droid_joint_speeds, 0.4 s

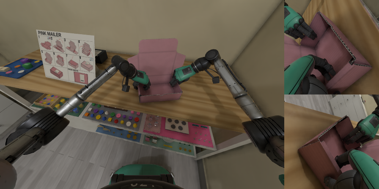R joints 51 35 -27 78 83 -88 -94, 578 -208 41, 36 9 -93, -28 96 -1, 2, tips 21 44 122, 23 62 124, 10 60 125, -10 44 56, -22 42 51. L joints 56 23 -49 94 55 -74 -39, 547 11 37, 31 13 -94, -14 99 10, 33, tips 16 -26 124, 23 -76 125, 6 -72 125, -10 -41 63, -21 -40 57. Torso joints 241. Base. Head 0 41. Camera 138 0 441, 66 0 -75, 0 -100 0

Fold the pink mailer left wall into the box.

[0.00, 0.00, 0.00, 0.00, 0.00, 0.00, 0.00, 1.00, 0.000, 0.000, 0.000, 0.000, 0.000, 0.000, 0.000, 0.000, 0.000, 0.000, 0.000, 0.000, 0.000, 0.000, 0.000, -0.16, 0.13, 0.19, 0.07, 0.27, 0.22, -0.25, 0.89, 0.001, -0.022, -0.005, 0.000, 0.016, -0.003, 0.000, 0.017, -0.003, 0.000, -0.001, -0.002, -0.001, 0.000, -0.002, 0.000, 0.000, 0.000, 0.000, 0.00, 0.00]
